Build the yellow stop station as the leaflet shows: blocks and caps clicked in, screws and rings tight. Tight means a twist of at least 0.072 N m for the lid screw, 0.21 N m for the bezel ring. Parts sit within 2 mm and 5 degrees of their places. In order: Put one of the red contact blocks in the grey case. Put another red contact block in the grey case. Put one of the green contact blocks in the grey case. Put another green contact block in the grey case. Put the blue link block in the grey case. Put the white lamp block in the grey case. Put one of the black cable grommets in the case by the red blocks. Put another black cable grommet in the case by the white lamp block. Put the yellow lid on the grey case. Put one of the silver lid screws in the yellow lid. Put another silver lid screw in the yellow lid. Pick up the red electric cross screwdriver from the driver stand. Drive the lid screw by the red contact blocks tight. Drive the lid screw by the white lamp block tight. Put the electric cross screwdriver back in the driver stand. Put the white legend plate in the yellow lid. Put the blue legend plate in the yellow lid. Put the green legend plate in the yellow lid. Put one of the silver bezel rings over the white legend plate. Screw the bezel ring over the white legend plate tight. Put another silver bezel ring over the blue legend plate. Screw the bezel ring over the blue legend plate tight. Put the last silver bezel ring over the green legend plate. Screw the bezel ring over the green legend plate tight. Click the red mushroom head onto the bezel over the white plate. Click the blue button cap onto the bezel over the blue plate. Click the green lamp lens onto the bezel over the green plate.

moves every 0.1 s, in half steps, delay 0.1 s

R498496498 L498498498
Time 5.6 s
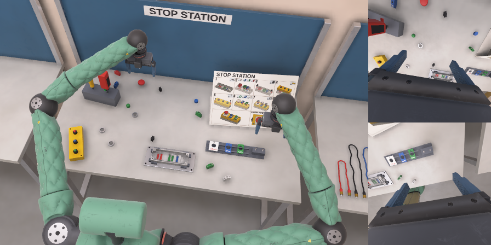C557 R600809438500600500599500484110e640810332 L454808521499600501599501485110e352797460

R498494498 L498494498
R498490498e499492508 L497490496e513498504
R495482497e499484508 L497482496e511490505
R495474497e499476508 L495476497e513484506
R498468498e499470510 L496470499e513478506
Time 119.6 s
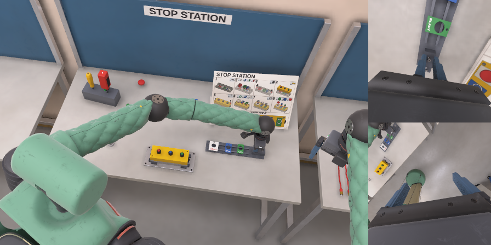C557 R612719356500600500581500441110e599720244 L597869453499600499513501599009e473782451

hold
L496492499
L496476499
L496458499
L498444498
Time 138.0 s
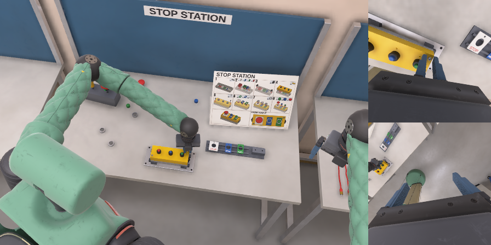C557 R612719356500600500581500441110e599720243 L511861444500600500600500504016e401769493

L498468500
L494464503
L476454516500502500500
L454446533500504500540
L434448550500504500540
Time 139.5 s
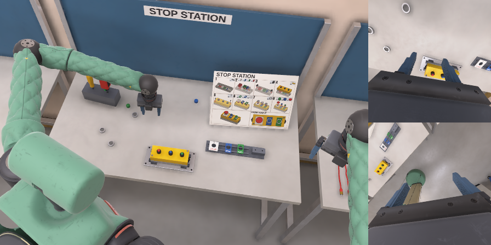C557 R612719356500600500581500441110e599719243 L462832483500600500600500491064e338748492

L415472567500506500500e426490476
L413466569500506500500
L413470569
L413470569500504502500
L413468569502506502500
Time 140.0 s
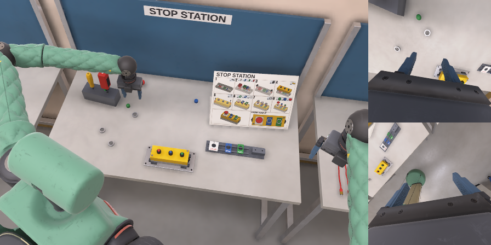C557 R612719356500600500581500441110e599720243 L439824502500600500599500486064e315746483

L411468571502506500500e445492470
L411470571500506500500e449492471
L413470569500506500500e458496474
L416470565500506500500e462498475
L417470569500504500500e469498478
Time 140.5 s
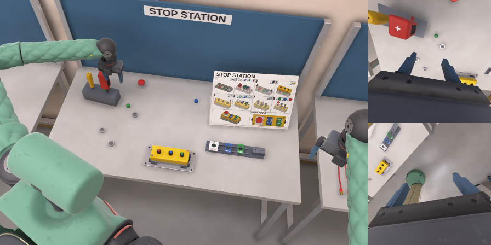C557 R612719356500600500581500441110e599720243 L415816521500600500598500480064e299744472

L421480568500504502500e475500483
L431496556502506502500e484502488
L447512540
L471522520
L488524504500500500500
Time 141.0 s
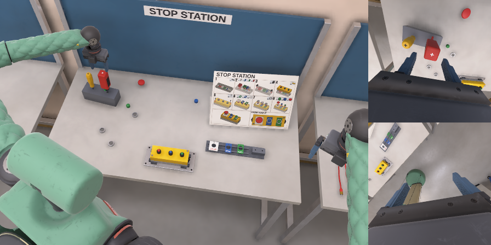C557 R612719356500600500581500441110e599720243 L399817534500600501597500477064e292745468

L497518496
L499508496
hold
hold
hold
hold
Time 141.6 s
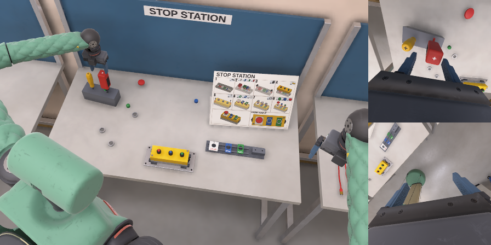C557 R612719356500600500581500441110e599720243 L399820534500600501597500477064e292746467

hold
L502496498
hold
hold
hold
L511502494500504500500
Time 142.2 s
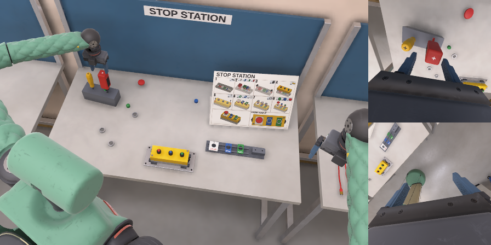C557 R612719356500600500581500441110e599720243 L399820534500600501597500477064e292746468

L523512491500508500500
L515540494
L504570497500502500500
L500586498
L502580498
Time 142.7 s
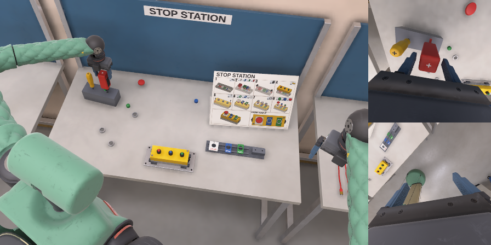C557 R612719356500600500581500441110e599720243 L403834533500600500596500473064e296749471

L499556496e527508518
L497528496
L498508498
L497504496
L500500498
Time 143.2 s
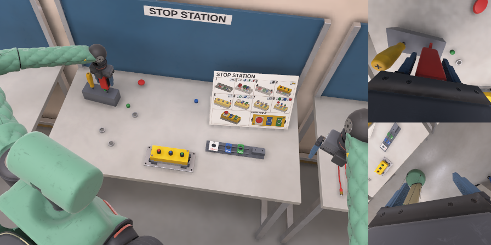C557 R612719356500600500581500441110e599720243 L403843533500600500596500473064e298750472

hold
hold
L500496498500500500467
hold
hold
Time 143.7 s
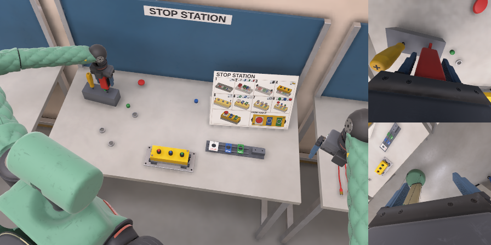C557 R612719356500600500581500441110e599720243 L403843533500600500596500473048e298750472

hold
L500494498
L500478498
L500456498
L499440496
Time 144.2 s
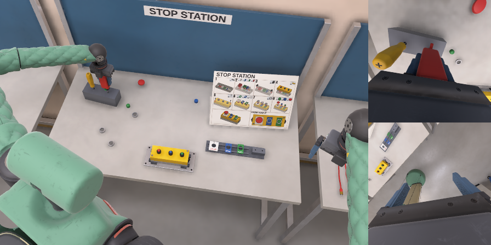C557 R612719356500600500581500441110e599720243 L403839533500600500596500473042e297749471

L499430496
L499428496
L501430494
L515442478
L528452458
